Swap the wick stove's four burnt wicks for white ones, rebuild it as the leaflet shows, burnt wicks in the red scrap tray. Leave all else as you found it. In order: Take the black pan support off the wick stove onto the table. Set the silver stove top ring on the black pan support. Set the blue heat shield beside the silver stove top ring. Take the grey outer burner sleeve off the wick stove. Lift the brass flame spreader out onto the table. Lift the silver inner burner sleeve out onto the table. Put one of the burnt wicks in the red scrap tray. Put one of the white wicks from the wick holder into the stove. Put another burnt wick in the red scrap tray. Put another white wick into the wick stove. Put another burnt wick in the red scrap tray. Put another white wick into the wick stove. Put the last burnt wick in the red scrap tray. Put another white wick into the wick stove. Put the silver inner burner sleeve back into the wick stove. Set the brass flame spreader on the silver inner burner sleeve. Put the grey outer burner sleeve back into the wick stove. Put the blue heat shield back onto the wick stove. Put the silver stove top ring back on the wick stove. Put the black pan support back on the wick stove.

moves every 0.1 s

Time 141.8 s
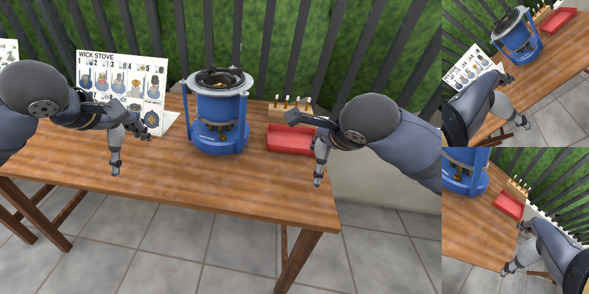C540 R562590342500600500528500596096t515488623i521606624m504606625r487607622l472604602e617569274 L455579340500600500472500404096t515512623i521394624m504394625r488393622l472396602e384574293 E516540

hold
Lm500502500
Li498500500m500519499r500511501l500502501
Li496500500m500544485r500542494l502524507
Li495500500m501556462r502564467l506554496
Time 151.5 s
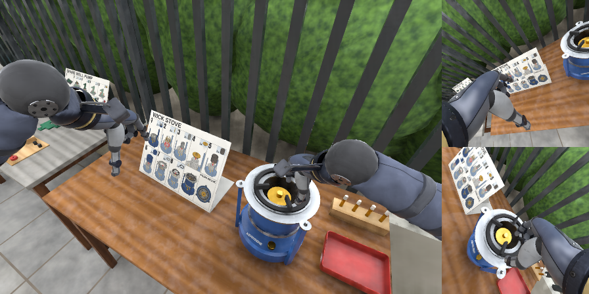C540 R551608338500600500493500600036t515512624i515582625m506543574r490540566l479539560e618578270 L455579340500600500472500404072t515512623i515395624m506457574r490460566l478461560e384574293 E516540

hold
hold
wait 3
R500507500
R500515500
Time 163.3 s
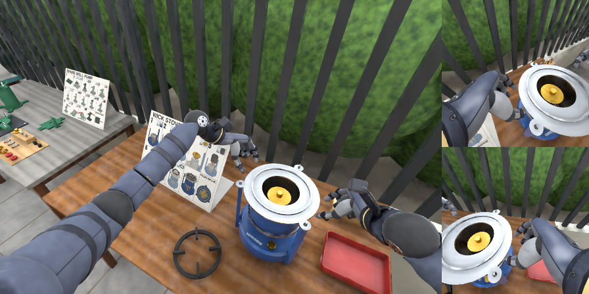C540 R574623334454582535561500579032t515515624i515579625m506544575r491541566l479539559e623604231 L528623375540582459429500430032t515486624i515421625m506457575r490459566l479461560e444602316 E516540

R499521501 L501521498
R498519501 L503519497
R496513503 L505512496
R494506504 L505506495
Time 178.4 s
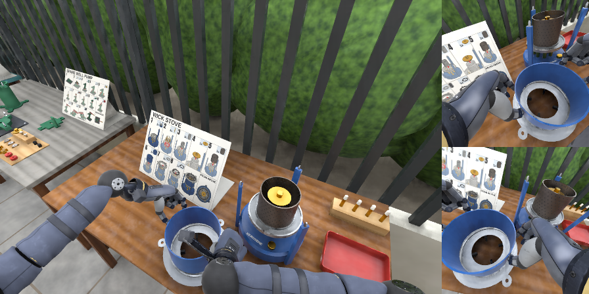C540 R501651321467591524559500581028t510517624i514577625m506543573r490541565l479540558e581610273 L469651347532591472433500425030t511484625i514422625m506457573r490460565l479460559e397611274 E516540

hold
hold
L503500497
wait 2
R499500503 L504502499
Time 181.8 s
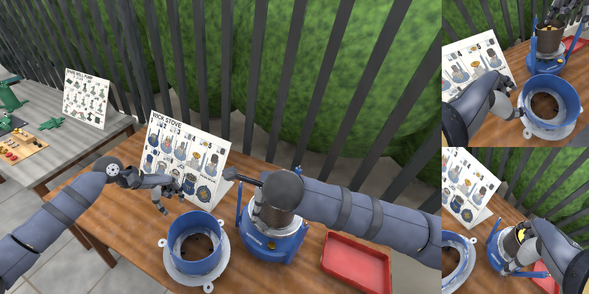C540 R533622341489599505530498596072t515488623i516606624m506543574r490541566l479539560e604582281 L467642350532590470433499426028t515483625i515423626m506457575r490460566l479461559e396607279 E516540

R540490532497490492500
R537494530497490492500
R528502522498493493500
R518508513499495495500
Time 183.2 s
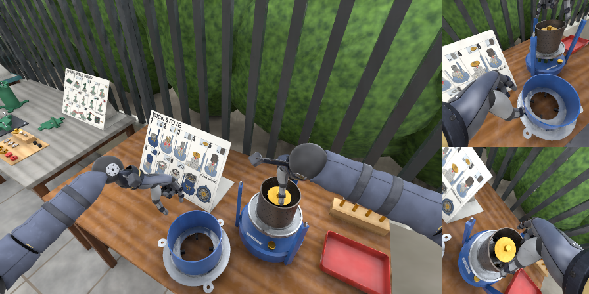C540 R548622353500600500516500599074t515487623i516607623m506543576r490540566l479539560e609576280 L467642350532590470433499426028t515483625i515423626m506457575r490460566l479461559e396607279 E516540

Rt500480488i505519488m498565539r496544548l497520540
Rt502481486i504517487m499580522r493582537l492562539
Rt499489491i503512490m500560502r496577513l489584510
Rt500496494r502546494l490567486
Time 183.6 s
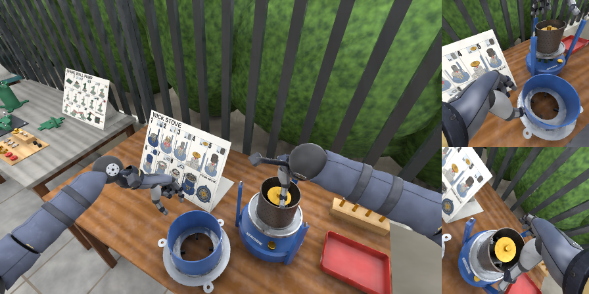C540 R548622353500600500516500599096t516467610i520626611m504611615r484597616l474574606e609576280 L467642350532590470433499426028t515483625i515423626m506457575r490460566l479461559e396607279 E516540

Rt500499497m500511495r504515493l498532479
Rt501499498r503509495l501509490
R500504500t500501501i500499501m500502500r501504499l503501499
R500512500t500504504i500497502m500498502l501499501
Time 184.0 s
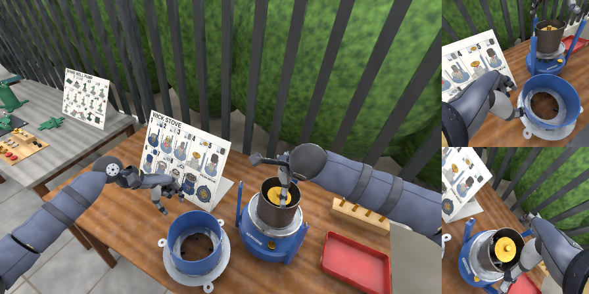C540 R548623353500600500516500599096t515464606i521629607m504630609r488629606l469624584e609576279 L467642350532590470433499426028t515483625i515423626m506457575r490460566l479461559e396607279 E516540

R500519501t500501501i500499501m499500500
R500522500t500506504i500496503m500498501
R500519500t500504504i500496504m500495504r500495504l501495506e498506499
R500514499t500503504i500495504m500496504l501495505
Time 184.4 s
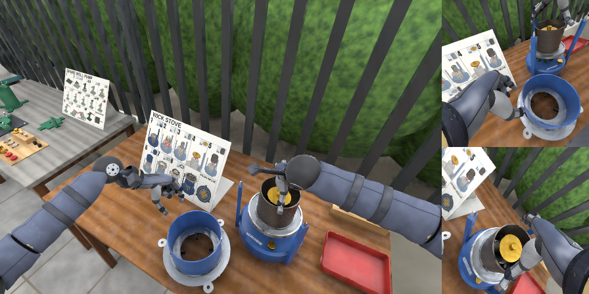C540 R548630353500600500516500599096t515468610i521626610m504628610r488628607l470621588e608580279 L467642350532590470433499426028t515483625i515423626m506457575r490460566l479461559e396607279 E516540

R500508500t500502502i500495504m500496504r500495504l501495505
Rt500502501i500495504m500496504r500495504l500494505
Rt500502501i500495504m500495504r500495504l500495504
Rt500502502i500495504m500495504r500495504l500495504
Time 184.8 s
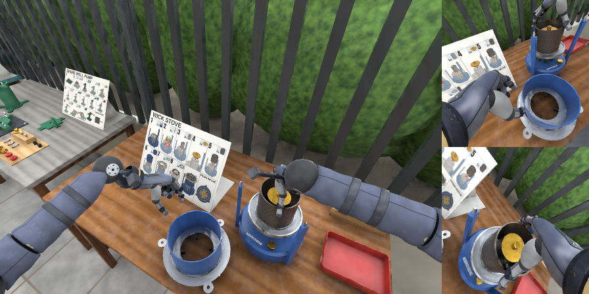C540 R548633353500600500516500599096t515472613i521620616m504621616r488620613l472612597e608581279 L467642350532590470433499426028t515483625i515423626m506457575r490460566l479461559e396607279 E516540

Rt500502502i500494504m500494504r500495504l500495503
Rt500503502i500494504m500494504r500495503l500496503
Rt500504502i500494503m500494503r500494503l500496503
Rt500505503i500499500m500495503r500494503l500496503
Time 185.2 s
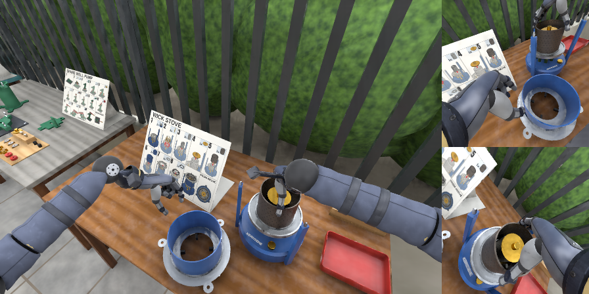C540 R548633354500600500516500599096t515475616i521614620m504614621r488614618l472607601e608581279 L467642350532590470433499426028t515483625i515423626m506457575r490460566l479461559e396607279 E516540

Rt500505503m500495503r500495503l500495503
Rt500500499m500495503r500496503
Rt500504501i500497501m500499500l500502499
Rt500512504i500493503m500496500
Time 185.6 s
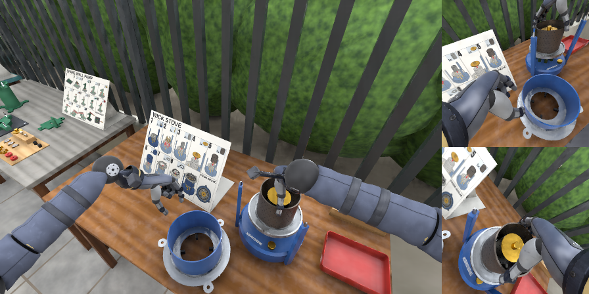C540 R548633354500600500516500599096t515477617i521614619m504612623r488609621l472602603e608581279 L467642350532590470433499426028t515483625i515423626m506457575r490460566l479461559e396608279 E516540

Rt500522507i500489504m500494500r500499500
Rt500522506i500488504m500492501r500497500
Rm500491501r500495501
R500496501t499518504m500490501r500493502
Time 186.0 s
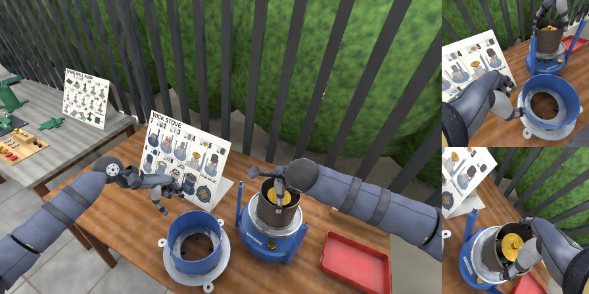C540 R548633353500600499516501599096t516483620i522614619m504613622r487610620l472605602e608581279 L467642350532590471433499426028t515483625i515423626m506457575r490460566l479461559e396608279 E516540

R500487501i499486505r501494502
R500474501t497517504m500489502
R500462500
R500454499e504476505
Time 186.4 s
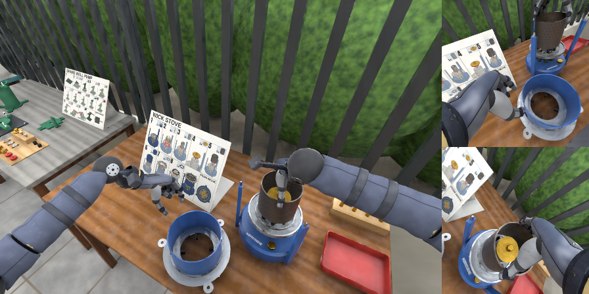C540 R548623353500600500516500599096t517482620i521614619m504613622r487610620l472605602e609577279 L467642350532590470433499426028t515483625i515423626m506457575r490460566l479461559e396607278 E516540

R500451499
R497456494t496517504m501490502r501494502
R492468483
R487479471
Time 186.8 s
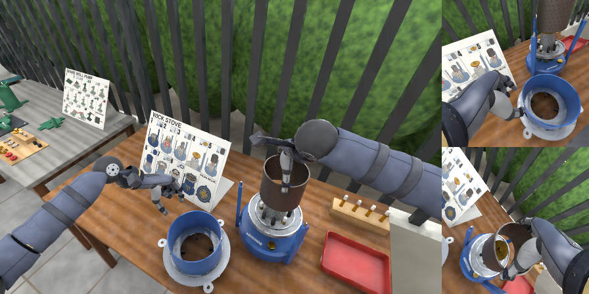C540 R547606350500600500516500599096t516482620i521613619m504613622r487609621l472606602e610568281 L467642350532590470433499426028t515483625i515423626m506457575r490460566l479461559e396608278 E516540

R483487459
R480493453e501496500
R479497451t496516504r502494502
R480502454
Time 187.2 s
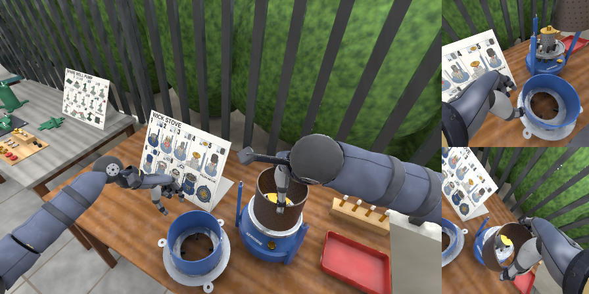C540 R539602332500600501516499599096t515482620i521613620m504613622r487609621l472606602e611567281 L467642350532590470433499426028t515483625i515423626m506457575r490460566l479461559e396608279 E516540

R482508458
R484517462
R485526466r501495501
R487535470e492521500
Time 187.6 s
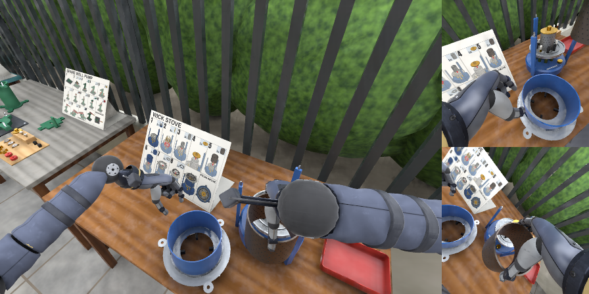C540 R532609315500600501516499599096t515481620i521613620m504612622r488609621l472606602e607573282 L467642350532590470433499426028t515483625i515423626m506457575r490460566l479461559e396607279 E516540

R489543475e493524497
R492547481r501493502e495527493
R494550485e496528491
R495551489e498526490
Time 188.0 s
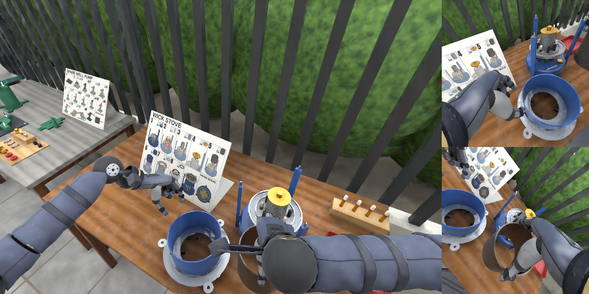C540 R528629306500600500516500599096t515481620i522613620m504612622r488609621l472606602e605584279 L467642350532590470433499426028t515483625i515423626m506457575r490460566l479461559e396608279 E516540

R496552491e497525489
R498551494t497516503e498524487
R499551496e498523487
R500545497e497518490
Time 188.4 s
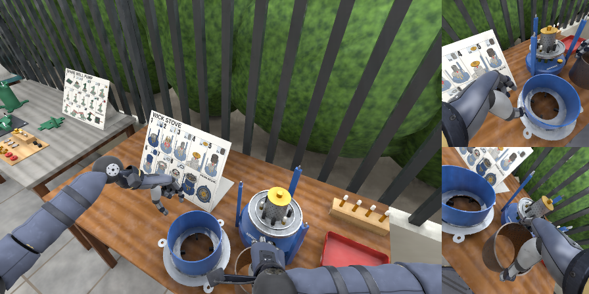C540 R527651304500600500516500599096t515482620i522613620m504613622r488609621l472606602e603595274 L467642350532590470433499426028t515483625i515423626m506457575r490460566l479461559e396608279 E516540

R500534498500500501500e497513493
R500520499
Rt497514503i498486504m500489502
R500500500
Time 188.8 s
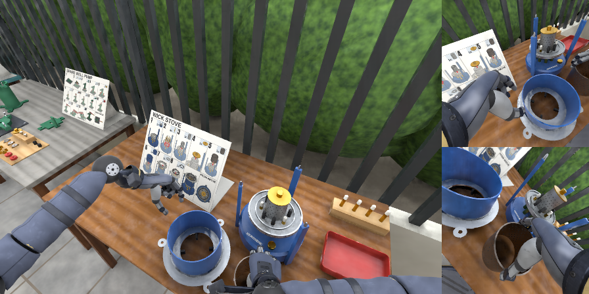C540 R527661303500600500516501599096t515482620i521613620m504613622r488610621l472606602e603598272 L467642350532590470433499426028t515483625i515423626m506457575r490460566l479461559e396607279 E516540

hold
hold
hold
R499502501
R499504502500500501500t497513503i499486505
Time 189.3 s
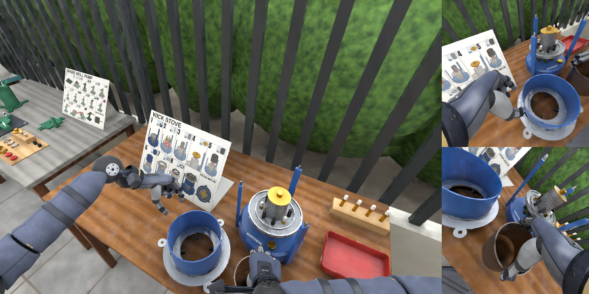C540 R526661303499600500516500599096t515482620i521613619m504613622r488609621l472606602e602598272 L467642350532590470433499426028t515483625i515423626m506457575r490460566l479461559e396607279 E516540

R500506501
R501507500t498509503i499489504m500492502r501494502
R500505499t499503501i500496502m500497501r500498501
R499502499t500500499i500501499m500501499r500501499l500501499
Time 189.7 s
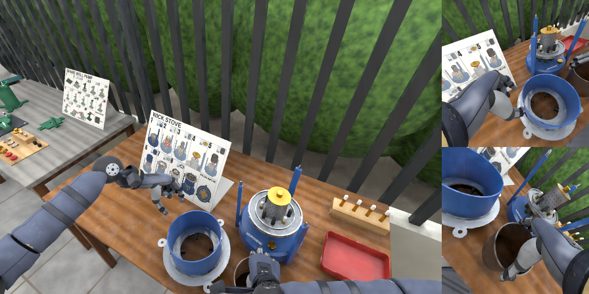C540 R526664304499600500516500599096t515480619i521613620m504613623r487609621l472606602e602599271 L467642350532590470433499426028t515483625i515423626m506457575r490460566l479461559e396607279 E516540

Rt500499499i500502498m500503498r500503498l500502498
R500501500t498498498i500503497m500503497r500504498l500504497
Rt503496498i500504497m500504497r500505497l499507495
Rt503489493i500513491m500509493r500514490l498516486
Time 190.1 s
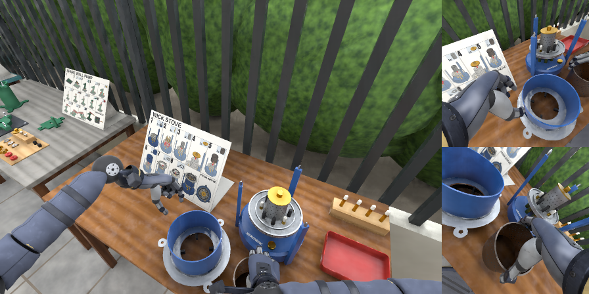C540 R526664304499600500516501599096t514478618i521617617m504616620r487614619l472606601e602600271 L467642350532590470433499426028t515483625i515423626m506457575r490460566l479461559e396607279 E516540

Rt499489491i500510492m500510492
Rt496492494i500506495m500509493r500509493l499511490
Rt498497497i500501499m500505496r500505495
Rt500499499l499504496 E498502
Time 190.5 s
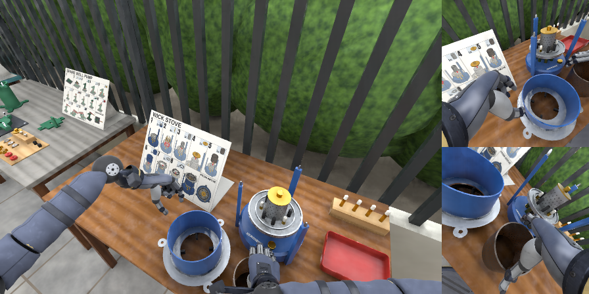C540 R526664304499600500516501599096t514467610i521626610m504627612r487626609l471619590e602600271 L467642350532590470433499426028t515483625i515423626m506457575r490460566l479461559e396607279 E516540

Rl499504496 E482517
E455542
E429565
E420573
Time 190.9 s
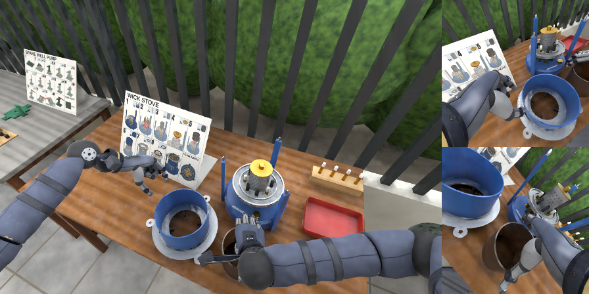C548 R515661308499600499501501600096t515466609i521626610m504627611r487628607l470622587e595597287 L450639345536590475445499417028t515483625i515423626m506457575r490460566l479461559e390605264 E508548

E435560
hold
hold
hold
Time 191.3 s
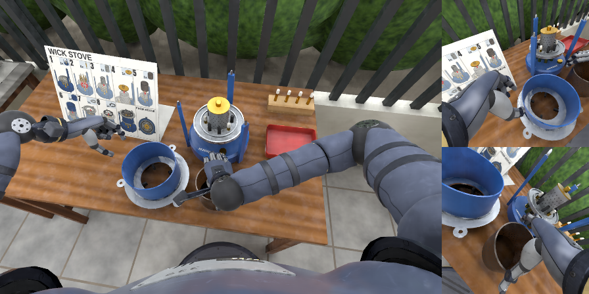C560 R498658312499600499479501598096t515466609i521626610m504627611r487628607l470622587e581593309 L426635333540590484464499407028t515483625i515423626m506457575r490460566l479461559e385601241 E495560

hold
hold
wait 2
R500489500 L502488501501501501500t500494500i500506500
R500477500 L506476502502502503500
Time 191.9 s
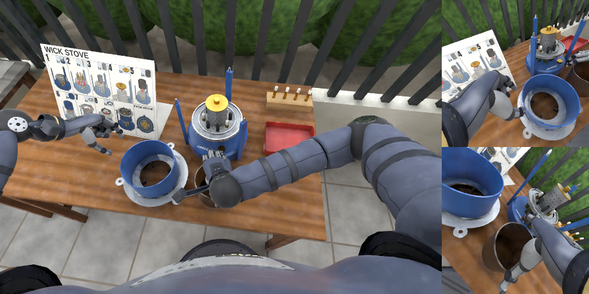C560 R498656312499600499479501598096t515466609i521626610m504627611r487628607l470622587e580592309 L426633333540590484464499407027t515482625i515424626m506457575r490460566l479461559e385600241 E495560

R501464500e500483510 L516467506502503505500t500494500i500506500
R502455501 L527464511502503506500t501495499i501504499m500500499
R504449504 L537468516503503506500t501490498i501509498m500500498r500499498l500499498
R508450506499500499500e506476511 L544475519504503506500t500499500i500501500m500499500r499500500l500499500
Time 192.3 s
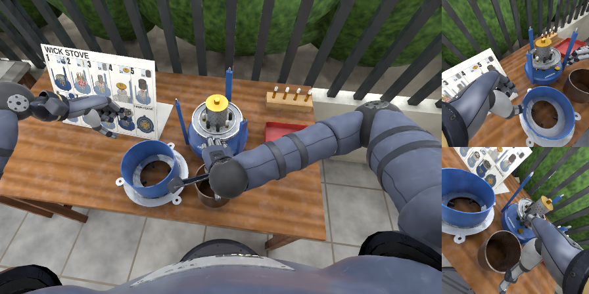C560 R498638312499600499479500598096t515466609i521626610m504627611r487628607l470622587e581585314 L436620338531594486460500408015t515474624i516432625m506457574r490460565l479461559e385598251 E495560

R512451509e510472510 L549482521504504507500r500500501
R516454511e516471507 L551486522504504507500l500500501
R521458514 L552490522504503506500t500502500
R525461518 L553494521504503506500
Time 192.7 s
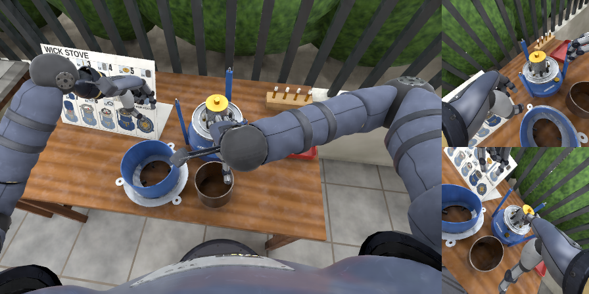C560 R505618317499600499479501598096t515466609i521626610m504627611r487628607l470622587e588573316 L457614347521597490456501410017t515475625i515431625m506456574r490460566l478461559e396601270 E495560

R530465522 L553496521504504507500
R534470524 L552497522504504507500
R537476526501500500500e542475480 L552498522504503507500
R538481527 L552500522504503506500
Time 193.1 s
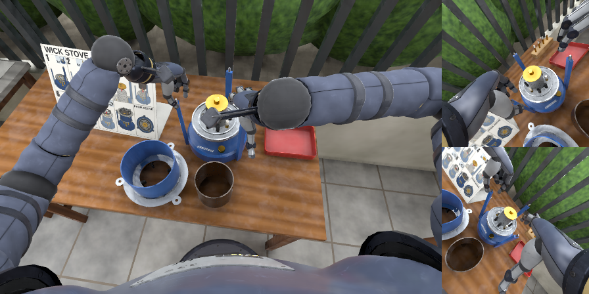C560 R519605327500600499479501598096t515466609i521626610m504627611r487628607l470622587e605562310 L479613356511599494451500413018t515476624i515431625m506456574r490460566l478461559e412600286 E495560

R540486529 L552502521504503506500
R541489529 L549505520504503506500
R542492530 L537509515503503505500
R542493530 L523512510502502504500
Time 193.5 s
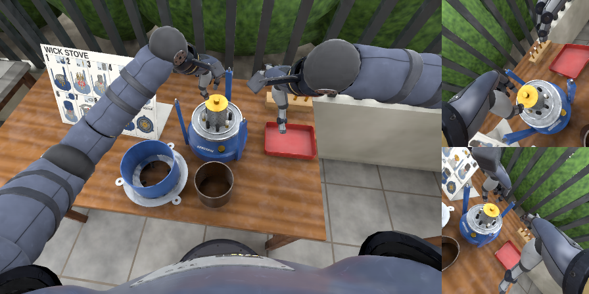C560 R536600339500600499479500598096t515466609i521626610m504627611r487628607l470622587e621557297 L499615365502600498447499415018t515476624i515431625m506456574r490460566l478461559e428597297 E495560

R542494530 L510509504
R541495529e519490475 L502503501
R541498529
R539501528
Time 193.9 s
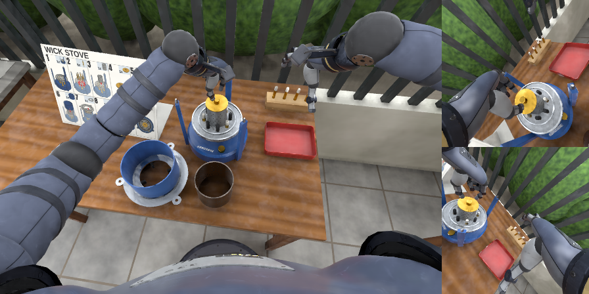C560 R555598352500600500479500598096t515466609i521626610m504627611r487628607l470622587e630553287 L502617366500600499446499416018t515476624i515431625m506456574r490460566l478461559e431597298 E495560

R530507521
R519510513
R509507506
R502502501501500499500
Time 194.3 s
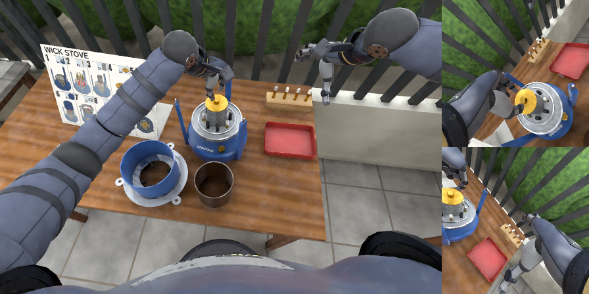C560 R564601359499600499479500598096t515466609i521626610m504627611r487628607l470622587e632554283 L501617366500600499446499416018t515476624i515431625m506456574r490460566l478461559e431597298 E495560

hold
hold
hold
hold
hold
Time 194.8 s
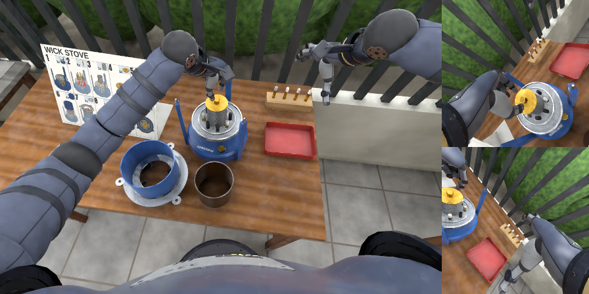C560 R564601359500600500479500598096t515466609i521626610m504627611r487628607l470622587e632554283 L501617366500600499446499416018t515476624i515431625m506456574r490460566l478461559e431597298 E495560

L500507500
L500514501
L500516501
L499514501t500495500i500504500
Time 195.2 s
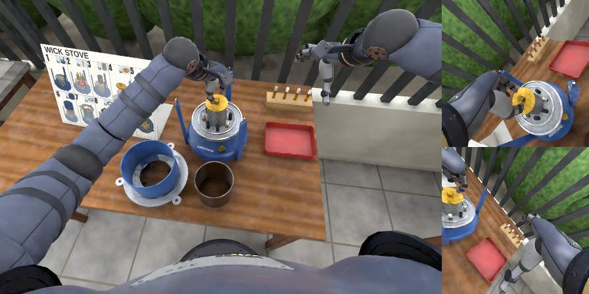C560 R564601359500600500479500598096t515466609i521626610m504627611r487628607l470622587e632554283 L501621366500600499446499416018t515476624i515431625m506456574r490460566l478461559e431599296 E495560

L500512500i500505500
R500500500 L500509499t500495500i500505500
L500505499t500495500i500505500
Lt500496500i500505500
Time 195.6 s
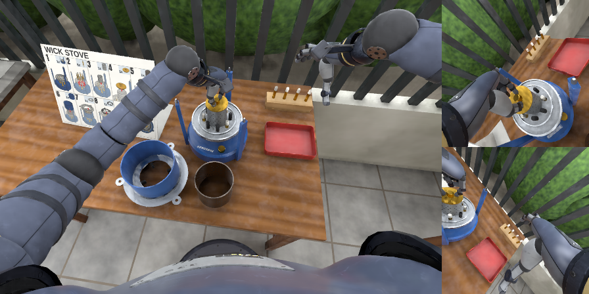C560 R564601359500600500479500598096t515466609i521626610m504627611r487628607l470622587e632554283 L501625366500600499446499416009t515470624i515436626m506456574r490460566l478461559e431601295 E495560

Lt500496500i500506500
Lt500496500i500504500
Lt500497499i501505499r500500499
Lt501492497i502509497m500500498r500500498l500500498
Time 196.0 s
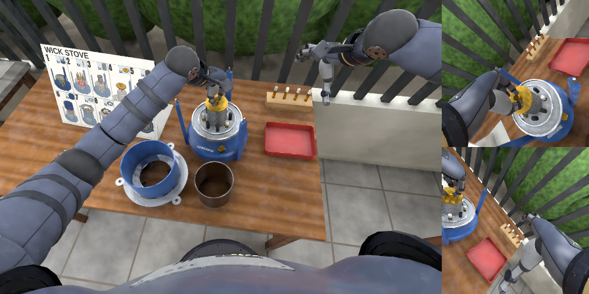C560 R564601359500600500479500598096t515466609i521626610m504627611r487628607l470622587e632554283 L501625366500600499446500416006t515468625i515438626m506456574r490460566l478461559e431601295 E495560

Lt501487496i502514495m500500497r500500497l501500497
Lt501487496r500500497
L500498500t501486496m500500497r500500497l501499497
L500491500m500500497r500500497
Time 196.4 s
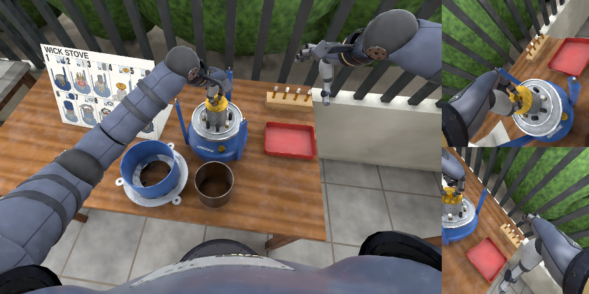C560 R564601359500600500479500598096t515466609i521626610m504627611r487628607l470622587e632554283 L501625366500600499446499416005t515468624i516440625m506456571r491460563l479460556e431600295 E495560

L501481499m500500497r500500497l500500498
L503472494m500500497r500500497l500500498
L505467487
L510470473m500500497r499499497l500499498
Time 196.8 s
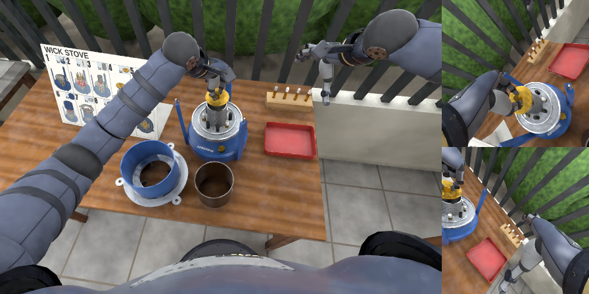C560 R564601359500600500479500598096t515466609i521626610m504627611r487628607l470622587e632554283 L502617365500600499446500416005t515468624i516440625m507456568r491460560l479460554e431598297 E495560

L514477460
L515486453e499505495
L514493451m500500497r500499499l500499498e493501497
L514500451e493501498
